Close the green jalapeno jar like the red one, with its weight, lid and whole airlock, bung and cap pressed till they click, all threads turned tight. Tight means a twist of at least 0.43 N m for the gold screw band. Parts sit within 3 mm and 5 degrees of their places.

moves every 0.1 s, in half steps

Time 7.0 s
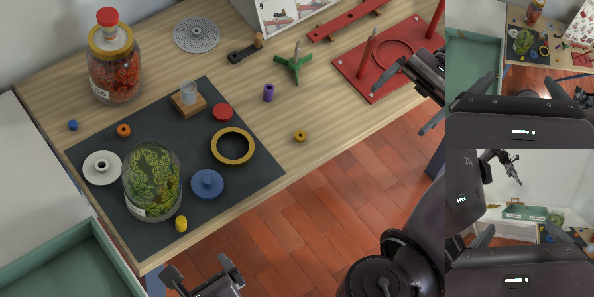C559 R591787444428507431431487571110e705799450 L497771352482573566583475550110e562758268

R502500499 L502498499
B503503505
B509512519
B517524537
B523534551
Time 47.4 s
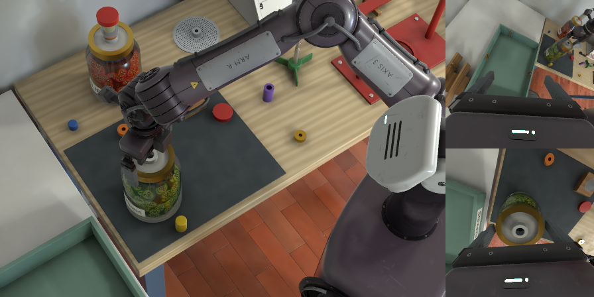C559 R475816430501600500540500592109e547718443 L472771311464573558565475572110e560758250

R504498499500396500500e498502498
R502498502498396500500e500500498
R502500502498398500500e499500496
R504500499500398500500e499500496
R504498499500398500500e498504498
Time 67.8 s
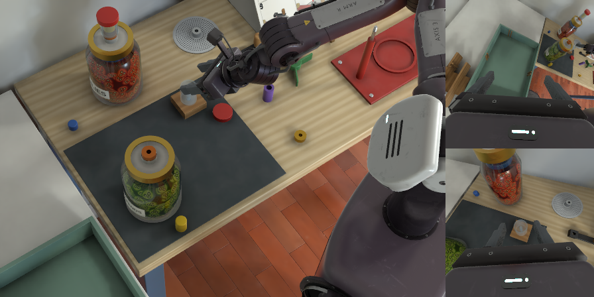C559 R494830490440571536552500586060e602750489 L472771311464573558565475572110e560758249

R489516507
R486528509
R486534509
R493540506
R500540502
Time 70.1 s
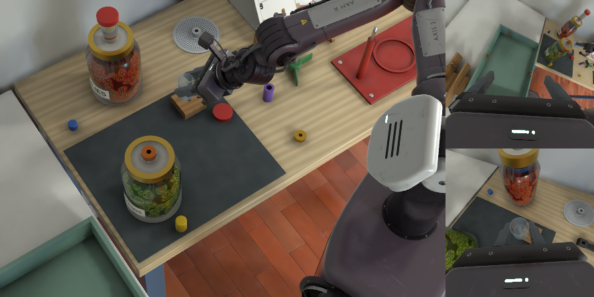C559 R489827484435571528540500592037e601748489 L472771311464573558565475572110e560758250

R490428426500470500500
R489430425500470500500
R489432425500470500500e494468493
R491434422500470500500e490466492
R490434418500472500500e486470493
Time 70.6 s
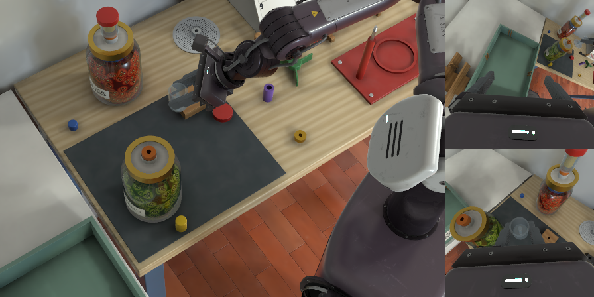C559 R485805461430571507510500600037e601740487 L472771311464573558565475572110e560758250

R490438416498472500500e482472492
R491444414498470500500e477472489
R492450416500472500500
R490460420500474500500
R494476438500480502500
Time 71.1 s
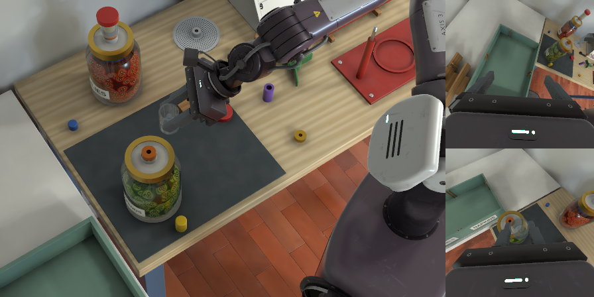C559 R482791437430571488483500599037e594733484 L472771311464573558565475572110e560758250

R497488460498488502500
R500494480498494500500
hold
hold
hold
hold
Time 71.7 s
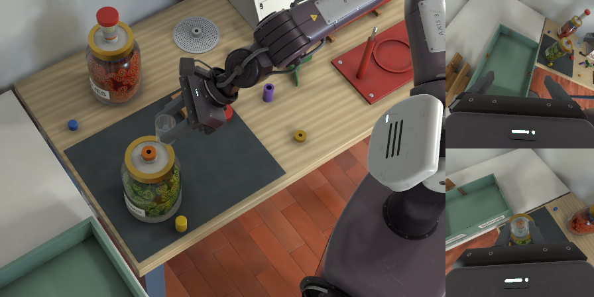C559 R481789432431570484477500597037e591732484 L472771311464573558565475572110e560758250

R504500499
hold
hold
hold
R502498502
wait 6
R504498501
hold
hold
hold
R494500499
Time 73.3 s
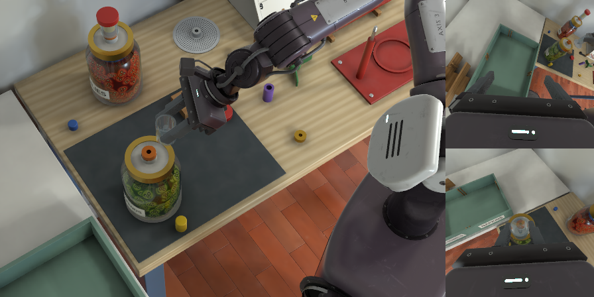C559 R481790432431570484477500597037e592732484 L472771311464573558565475572110e560758250

R483502496
R474506492
R470508492
R474510493
R485512495
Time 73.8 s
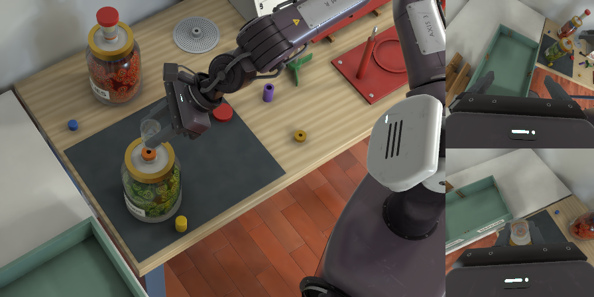C559 R474792430431571484477500597037e584732482 L472771311464573558565475572110e560758250

R496512499
R502510502
R504508501e498498498
R504508501
R502508500
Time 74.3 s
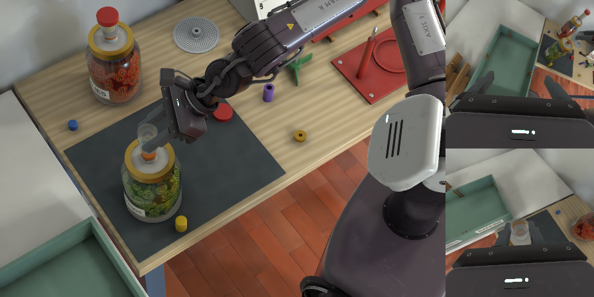C559 R473795430431570484477500597037e583732482 L472771311464573558565475572110e560758250

R502508500
hold
R504500501
hold
hold
R502506502
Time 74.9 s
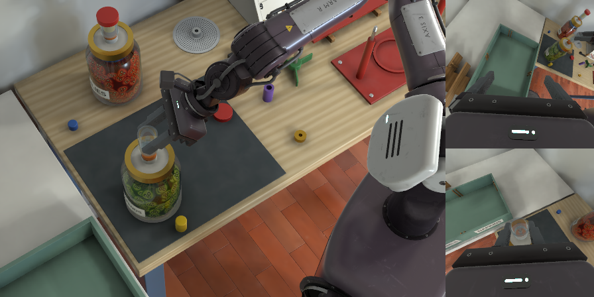C559 R473796430431570484477500597037e582733482 L472771311464573558565475572110e560758250

R502514502
R504518499
R504516499
hold
R504502501
hold
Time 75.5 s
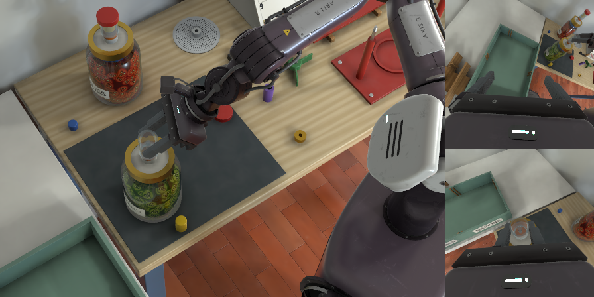C559 R473800430431570484478500597037e582735482 L472771311464573558565475572110e560758250

hold
R502500502500500500517
hold
R502498502
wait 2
R504498499
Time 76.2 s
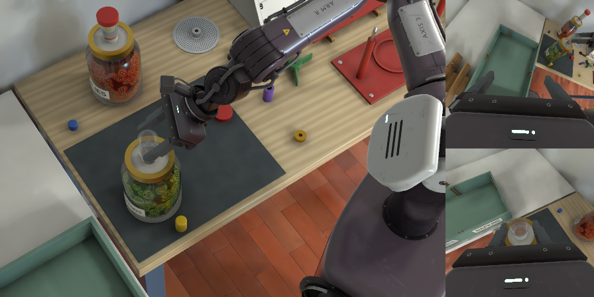C559 R473800430431570484478500597054e582735482 L472771311464573558565475572110e560758250

hold
hold
hold
R511486504
R517472504
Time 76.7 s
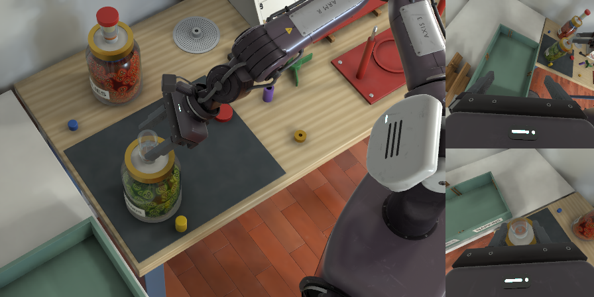C559 R474798430431570484478500597054e583734483 L472771311464573558565475572110e560758250

R524460505
R528458506
R528470508502502498500
R531486510501506496490
R544516507501514494500e516492500
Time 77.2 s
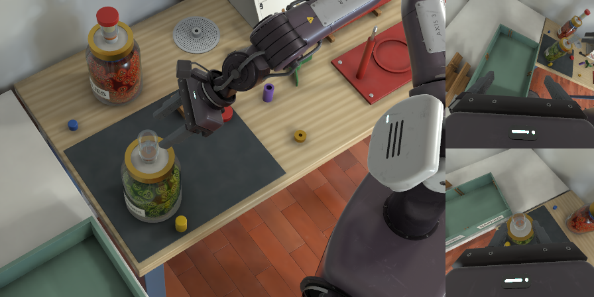C559 R481791432432572487481500598054e590732483 L472771311464573558565475572110e560758250

R558544502502520491500e510494500
R559568491501526487500e483500496
R553586480501528485500e450502489
R541596470501528485500e424502480
R530596467501530485500e403506468
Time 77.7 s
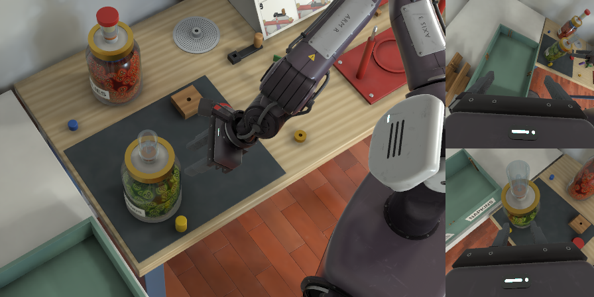C559 R495813427440580504506500600044e581731481 L472771311464573558565475572110e560758249

R520596463498530484500e390516455
R511594457497530484500e385526444
R498588455497528486500
R486576456497526488500
R484554465496520491500
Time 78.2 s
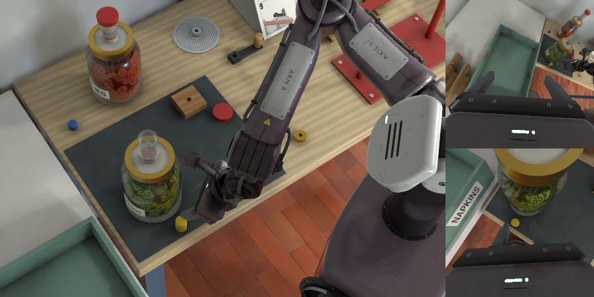C559 R494837415454587516532500595044e552739466 L472771311464573558565475572110e560758250

R487530478497512495500
R492512492500506498500
hold
hold
hold
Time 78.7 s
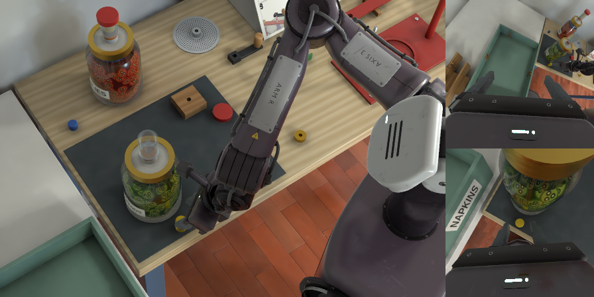C559 R492840413456588517536500593044e547743461 L472771311464573558565475572110e560758250

hold
hold
R497506503
R491516504
R489526505
R489532505
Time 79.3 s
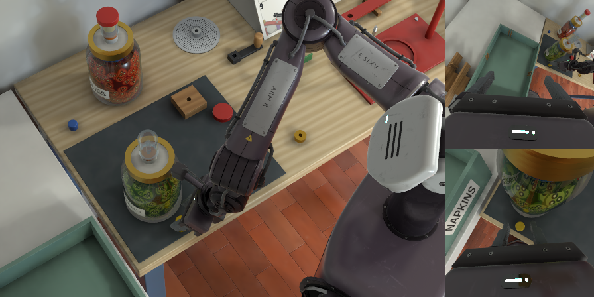C559 R489845414456588517536500593044e546745461 L472771311464573558565475572110e560758250

R495528503
R500520502500500500476
R504510499
R504504499
hold
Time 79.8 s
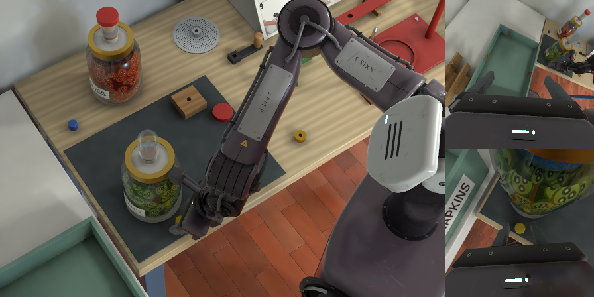C559 R489849414456588517536500593043e545748460 L472771311464573558565475572110e560758250

hold
hold
hold
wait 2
R502488502
R504478501
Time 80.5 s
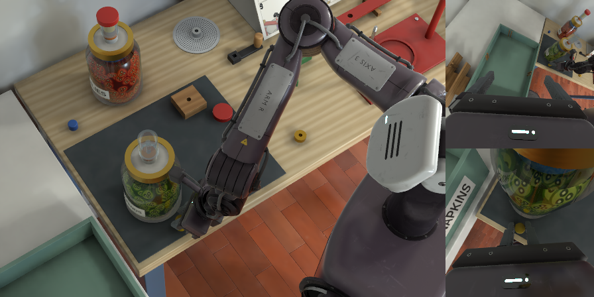C559 R489848414456588517536500593023e545748461 L472771311464573558565475572110e560758250

R509474502500498500500
R515472505500494500500e515476511
R529460512500488500500
R541448518500482500500
R546432525498476500500
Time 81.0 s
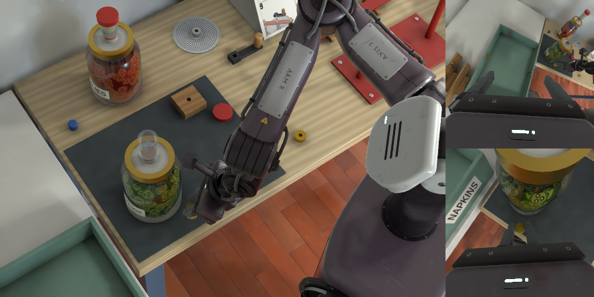C559 R496836417455588512525500597023e553740467 L472771311464573558565475572110e560758250

R549422528498474500500
R546416531500472500500
R538414533500472500500e605460540
R528412533500472500500
R520410533500472500500
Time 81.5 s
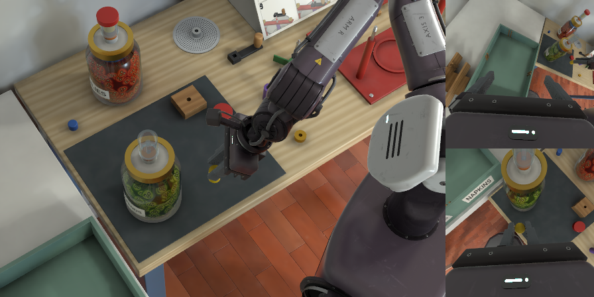C559 R505815425453588500501500600023e581729480 L472771311464573558565475572110e560758250

R510408535500472500500
R500408535500472500500
R482412531500474500500
R463418527500474500500e508476488
R440430517500472498500
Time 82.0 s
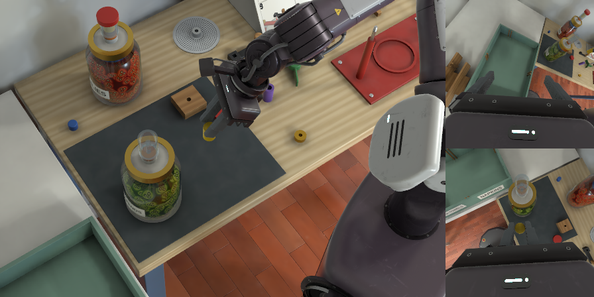C559 R500788434455588487472500596023e597726482 L472771311464573558565475572110e560758249

R424446507500472500500
R422466499500476500500
R429480495500480500500
R452490494500486502500
R476496495500492502500
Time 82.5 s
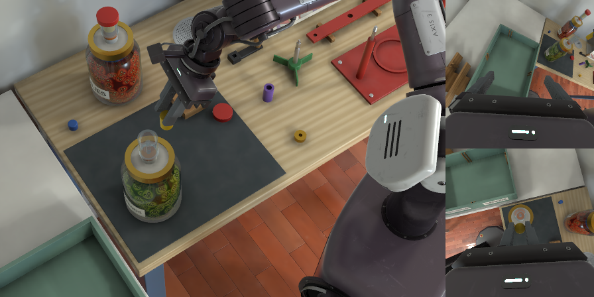C559 R482782434459588478454501589023e582721476 L472771311464573558565475572110e560758250

R493498497500496502500
hold
hold
hold
hold
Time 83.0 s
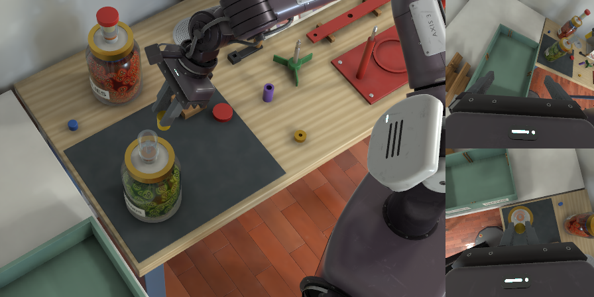C559 R481782433458588478453500588023e581721476 L472771311464573558565475572110e560758250

hold
hold
R493500495
R484502491
R477506487
R474508483
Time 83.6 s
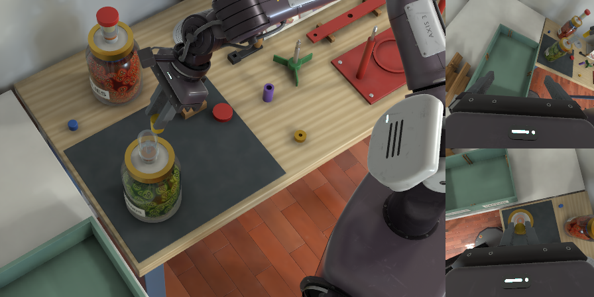C559 R477782432458588478453500588023e577721474 L472771311464573558565475572110e560758250

R479510486
R488514492
R498518498
R502520502
R502522502
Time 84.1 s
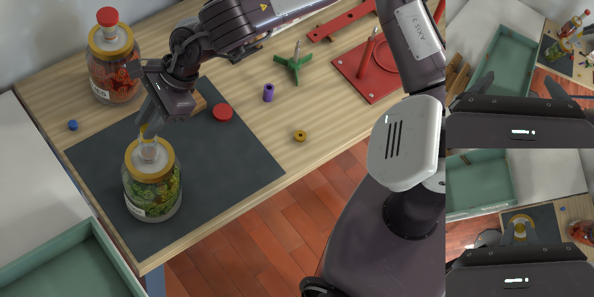C559 R473786429458588478453500588023e573723473 L472771311464573558565475572110e560758250

R502524500
R502522500
R504516501
R504508501
R504504501
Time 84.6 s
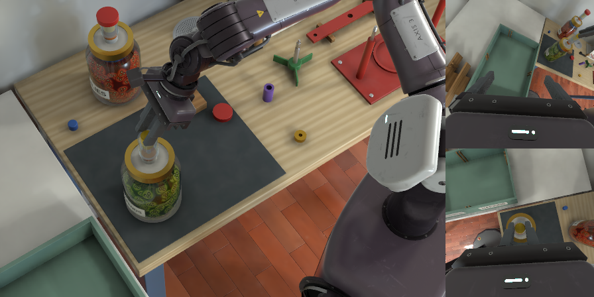C559 R473792429458588478453500588023e572725474 L472771311464573558565475572110e560758250

hold
hold
hold
R502498500500500500513
hold
hold
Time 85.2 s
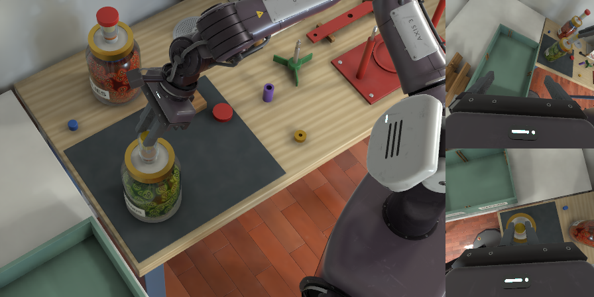C559 R473793429458588478453500588025e572725474 L472771311464573558565475572110e560758250

R504498501
hold
hold
hold
hold
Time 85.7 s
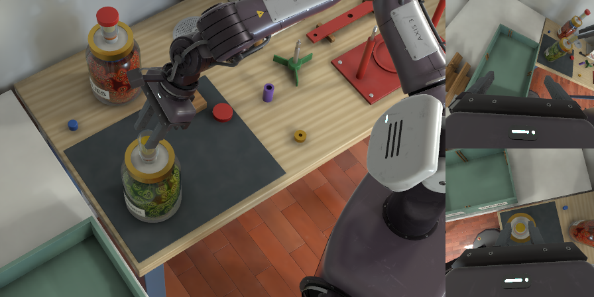C559 R473793429458588478453500588036e572725474 L472771311464573558565475572110e560758250

hold
R504498501
R507488503
R511478506e512486497
R520478514
R528486525498502502530
R538508543497504505500
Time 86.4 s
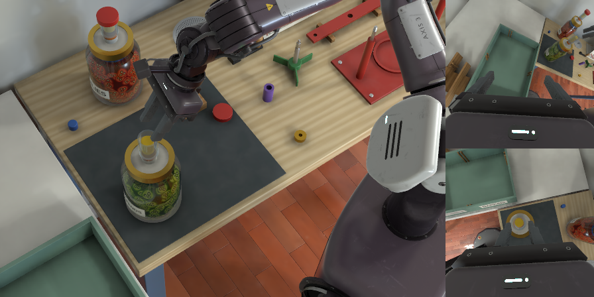C559 R476789431458588478453500588036e577724476 L472771311464573558565475572110e560758250

R548532561497504507500
R552552570495504507500
R552562570495504507500
R550564569497506507500
R550566567497506507500e570544521
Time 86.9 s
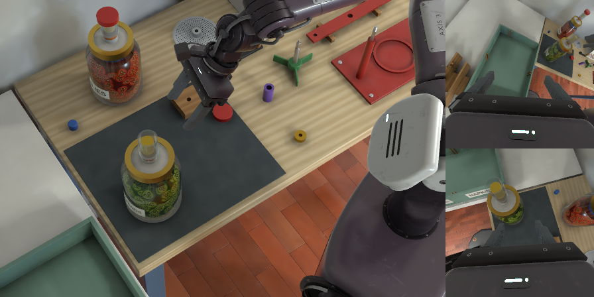C559 R489801449452584477457500590066e597736486 L472771311464573558565475572110e560758250

R548568567498506509500e571544515
R548568567496506509500e568544510
R547570565495506507500e563546507
R545572566497506507500
R545574564497506507500
